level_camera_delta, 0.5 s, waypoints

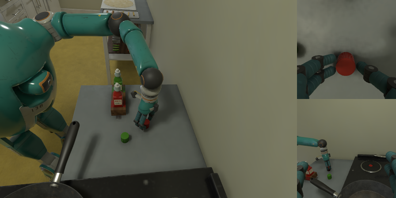R -305 243 25, 91 7 42, 42 6 -91, 126, tips 0 -75 146, 12 74 147, -12 74 147. L 41 562 412, 0 100 0, 64 0 77, 34, tips 0 25 145, 12 -26 146, -12 -26 146. Base. Camera 594, 6 72 70, 100 -9 0

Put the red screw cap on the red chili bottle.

R500500500 L500503500500500500493t500498501i500505501m500504501
